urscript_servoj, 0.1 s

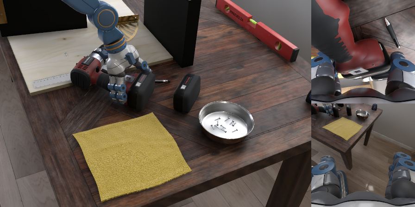R joints 2 21 -4 139 91 40 -77, 392 -35 947, 34 81 -49, 94 -33 10, 115, tips 0 -72 116, 15 70 117, -15 70 117. L joints 99 36 48 99 -30 29 -154, 312 601 816, 40 0 -92, 30 95 13, 112, tips 0 69 117, 15 -65 119, -16 -67 119. Torso joints 107. Camera 642 -267 1546, -21 72 -66, 95 32 4
servoj([0.0397, 0.3578, -0.0639, 2.4296, 1.5847, 0.6910, -1.3433]) # right
rq_move(0) # right
set_thumb([0.000, -0.072, 0.116]) # right
set_index([0.015, 0.070, 0.117]) # right
set_middle([-0.015, 0.070, 0.117]) # right
servoj([1.7295, 0.6286, 0.8444, 1.7340, -0.5172, 0.4980, -2.6809]) # left
rq_move(5) # left
set_thumb([0.000, 0.069, 0.117]) # left
set_index([0.015, -0.065, 0.119]) # left
set_middle([-0.016, -0.067, 0.119]) # left
set_torso([0.107])

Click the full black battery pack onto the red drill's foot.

servoj([1.7287, 0.6273, 0.8482, 1.7309, -0.5166, 0.5063, -2.6856]) # left
rq_move(38) # left
set_thumb([0.000, 0.044, 0.123]) # left
set_index([0.016, -0.047, 0.123]) # left
set_middle([-0.016, -0.045, 0.124]) # left
